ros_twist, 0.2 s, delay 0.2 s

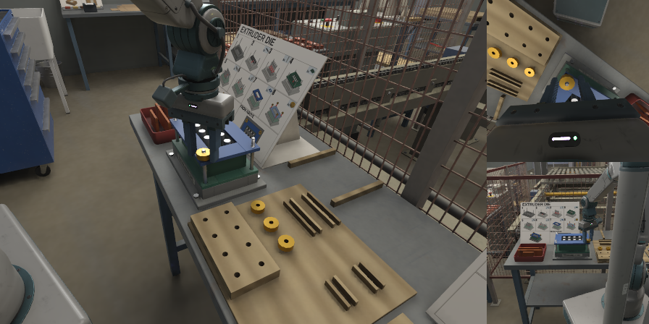R 463 -44 116, 0 0 -100, -28 96 0, 39. Base. Camera 143 -404 427, 64 51 -57, 64 -76 3

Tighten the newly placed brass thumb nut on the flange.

twist: {linear: {x: 0.001, y: 0.002, z: 0.000}, angular: {x: 0.00, y: 0.00, z: 0.66}}
gripper: {position: 0.038}
cmd_vel: {linear: {x: 0.000, y: 0.000}, angular: {z: 0.00}}
